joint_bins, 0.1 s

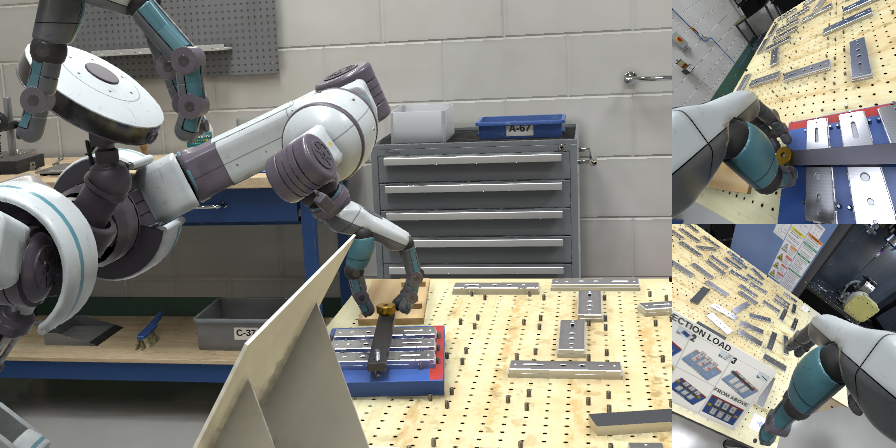R joints 32 116 32 52 112 -93 -22, 561 -809 444, 0 0 -100, 100 0 0, 119, tips 21 -14 152, 30 130 154, 6 130 155. L joints 150 23 -99 120 79 -102 125, 634 -26 70, 0 1 -100, -85 -53 0, 36, tips 22 -30 153, 34 -86 155, 9 -86 154. Torso joints 272. Camera 944 -1650 521, -22 96 -19, 97 22 -6

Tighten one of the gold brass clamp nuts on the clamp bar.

128 128 128 128 128 128 128 255 128 128 128 128 128 128 128 128 128 128 129 128 129 128 128 127 73 128 127 128 128 130 128 128 130 128 128
